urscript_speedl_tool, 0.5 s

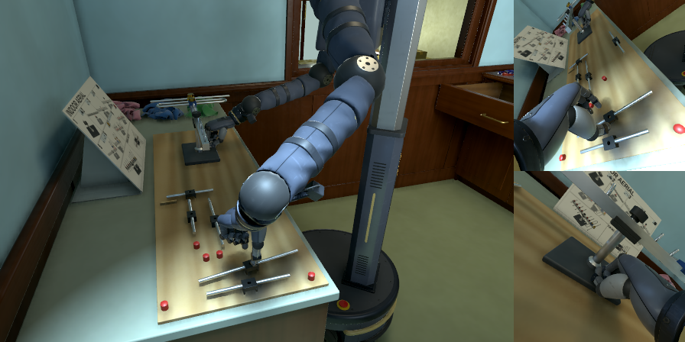R -178 508 1151, -34 93 -11, -90 -36 -25, 0, tips 34 67 99, 20 42 63, 5 40 64, -10 37 58, -22 37 54. L -19 460 532, 0 100 0, 40 0 -92, 21, tips 15 -22 125, 15 -72 125, 6 -43 74, -10 -40 66, -22 -39 60. Base. Camera 1298, 0 46 89, 100 1 0

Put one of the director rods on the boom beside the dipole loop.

speedl(in_tool([0.000, 0.000, 0.000, 0.00, 0.00, 0.00]), a=5) # right
rq_move(255) # right
set_thumb([0.000, 0.000, 0.000]) # right
set_index([0.000, 0.000, 0.000]) # right
set_middle([0.000, 0.000, 0.000]) # right
set_ring([0.000, 0.000, 0.000]) # right
set_little([0.000, 0.000, 0.000]) # right
speedl(in_tool([0.003, 0.002, 0.053, -0.01, -0.01, 0.00]), a=5) # left
rq_move(223) # left
set_thumb([0.000, -0.014, 0.000]) # left
set_index([0.000, 0.007, 0.000]) # left
set_middle([0.000, 0.000, 0.000]) # left
set_ring([0.000, 0.000, 0.000]) # left
set_little([0.000, 0.000, 0.000]) # left
set_base([0.000, 0.000, 0.000])
